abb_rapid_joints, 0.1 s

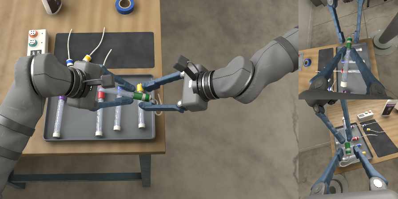R joints 93 35 -111 127 41 -44 -105, 479 53 144, 43 66 -61, 85 -52 4, 36. L joints 62 47 -60 103 -103 88 -110, 503 100 153, -7 -65 -76, -75 54 -39, 13. Camera 168 188 903, 36 -16 -92, -41 -91 0
T_ROB_R: MoveAbsJ [92.5,35.5,-111.2,127.0,41.3,-43.7,-104.7], vmax, fine, tool0;
T_ROB_R: g_MoveTo 35.7;
T_ROB_L: MoveAbsJ [61.6,46.8,-59.9,103.2,-103.3,88.2,-110.2], vmax, fine, tool0;
T_ROB_L: g_MoveTo 13.1;

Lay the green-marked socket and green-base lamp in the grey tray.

T_ROB_R: MoveAbsJ [92.6,35.5,-111.1,127.2,41.4,-44.2,-104.3], vmax, fine, tool0;
T_ROB_L: MoveAbsJ [61.5,46.9,-59.8,103.3,-103.3,88.1,-110.0], vmax, fine, tool0;
T_ROB_L: g_MoveTo 0.3;
